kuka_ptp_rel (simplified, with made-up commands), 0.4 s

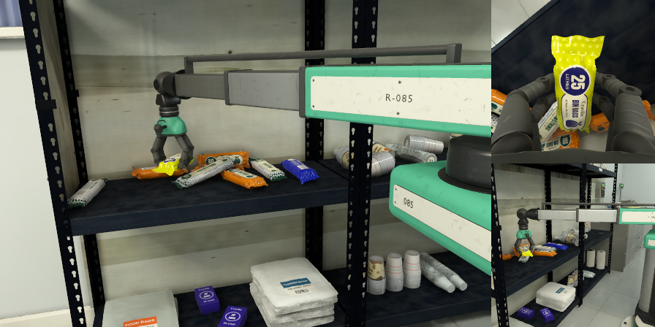R joints 63 222 217 0 -90 -35, 465 -819 98, -1 0 -100, 88 -47 -1, 48, tips 18 -31 147, 18 34 147, -18 33 147, -18 -34 147. Torso joints 614. Camera 517 459 412, -21 -95 -25, -97 23 -4

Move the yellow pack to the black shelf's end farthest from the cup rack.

PTP_REL {A1 -3.82, A2 34.4, A3 34.5, A4 0.29, A5 0.08, A6 -11.77}
GRIP(33.3)
